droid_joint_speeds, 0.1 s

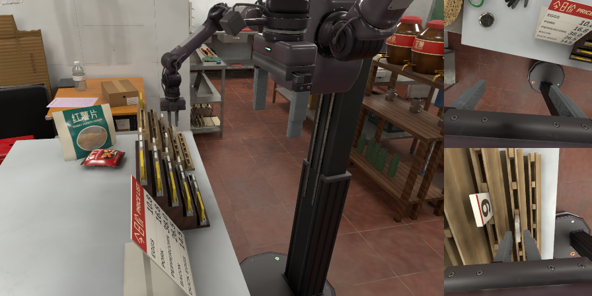R joints 78 77 -117 85 -52 0 16, 382 -497 139, 0 0 -100, -99 11 0, 19. L joints -3 138 0 101 -74 46 109, 405 452 547, 0 0 -100, 0 -100 0, 110. Torso joints 936. Base. Camera 664 895 743, -31 -83 -46, -94 34 3

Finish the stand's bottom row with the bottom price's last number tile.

[-0.05, -0.04, -0.01, -0.05, 0.06, 0.01, 0.00, 0.83, -0.01, 0.00, 0.00, -0.01, 0.00, 0.00, 0.00, 0.00, 0.000, 0.000, 0.000, 0.00]
